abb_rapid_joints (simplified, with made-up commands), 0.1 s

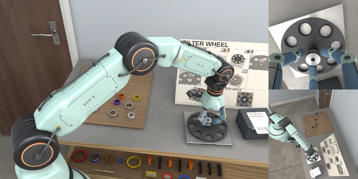R joints 62 51 66 8 60 -18, 280 -566 54, 0 0 -100, 67 -74 0, 38, tips 0 -27 147, 24 13 147, -23 13 146. Torso joints 281. Base. Camera -483 -313 829, 78 5 -63, 5 -100 -2
MoveAbsJ [62.4,51.3,66.1,7.8,59.5,-18.2], v10, fine, tool0;
g_MoveTo 38.1;
Set_thumb [0.0,-27.0,146.8];
Set_index [23.9,13.4,147.0];
Set_middle [-23.2,13.5,146.2];
Set_torso [280.7];
Set_base [0.0,0.0,0.0];

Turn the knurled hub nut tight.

MoveAbsJ [62.3,51.3,66.2,7.7,59.4,-44.2], v10, fine, tool0;
Set_thumb [0.0,-26.9,146.3];
Set_index [23.4,13.3,146.5];
Set_middle [-23.3,13.5,146.2];
Set_base [-0.1,0.0,0.0];
